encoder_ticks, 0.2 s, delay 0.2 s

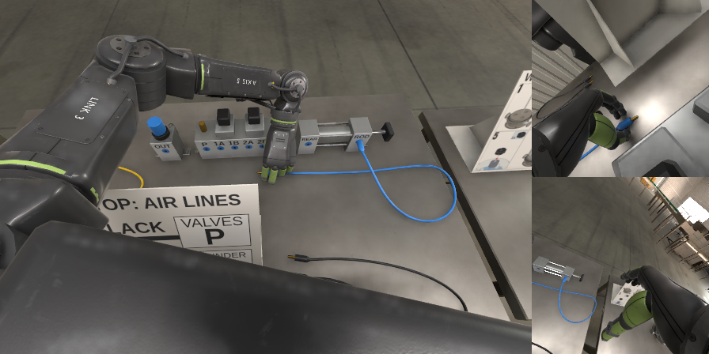R joints 153 69 -100 107 -77 101 -141, 364 -331 485, 0 0 -100, 100 0 0, 96, tips 15 -12 123, 21 106 124, 4 106 125, -13 107 122, -28 104 102. L joints 81 15 -107 74 -61 89 63, 389 68 22, -1 8 -100, 99 10 -1, 27, tips 15 -26 124, 24 -68 126, 6 -68 125, -10 -40 66, -22 -39 59. Torso joints 467. Base. Head 12 62. Camera 86 11 567, 46 10 -88, 21 -98 0
3789,2831,908,3266,1172,3193,439,96,15,-12,123,21,106,124,4,106,125,-13,107,122,-28,104,102,2970,2213,831,2893,1352,3066,2764,27,15,-26,124,24,-68,126,6,-68,125,-10,-40,66,-22,-39,59,467,0,0,2048,2184,2753

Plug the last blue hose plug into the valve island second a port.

3789,2831,908,3266,1172,3193,439,96,15,-12,123,21,106,124,4,106,125,-13,107,122,-28,104,102,2962,2211,827,2886,1346,3060,2759,27,15,-26,124,24,-68,126,6,-68,125,-10,-40,66,-21,-40,59,467,0,0,2048,2184,2753
